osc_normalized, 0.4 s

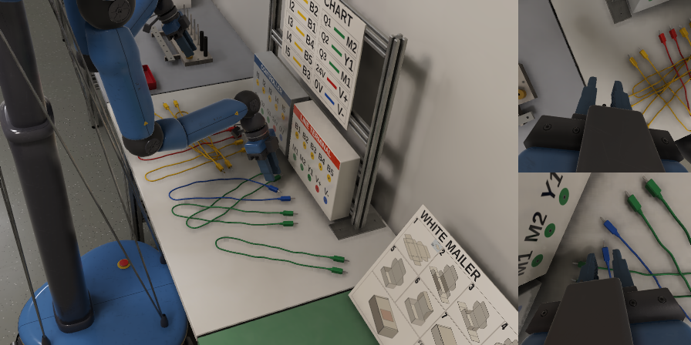R 492 -188 63, 26 -34 -91, -79 -61 0, 26. L 424 367 177, 43 -26 -87, -52 -85 0, 26. Base. Camera -97 -1372 1182, 32 69 -65, 92 -38 5

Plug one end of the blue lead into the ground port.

[0.001, -0.009, -0.226, 0.000, 0.000, 0.014, 0.57, 0.000, 0.000, 0.000, 0.000, 0.000, 0.000, 0.44, -0.002, -0.002, 0.000]
